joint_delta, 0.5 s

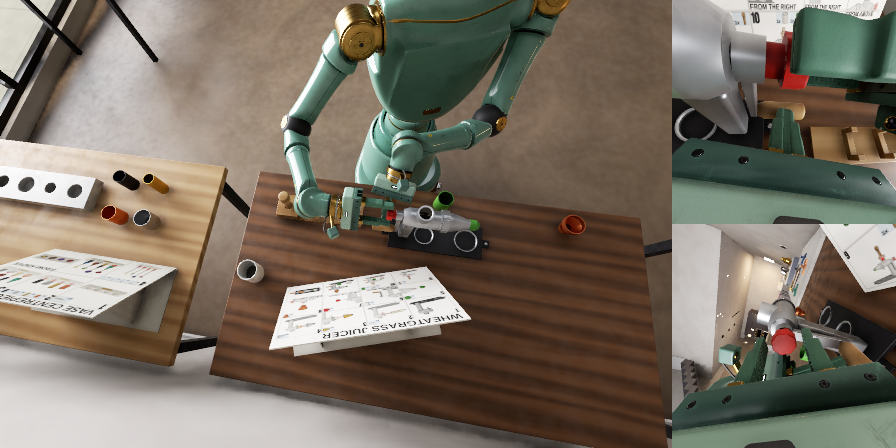R joints 22 42 -2 95 -77 78 -36, 513 -250 160, 34 94 -1, 49 -19 -85, 46. L joints 57 -21 -68 74 29 -88 -106, 501 -248 80, 66 -38 -65, -50 -87 0, 0. Torso joints 297. Base. Camera 755 -393 949, -29 0 -96, 19 98 -5

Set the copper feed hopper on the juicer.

R470531529503515522472500 L478515514579516424516501 B500500500
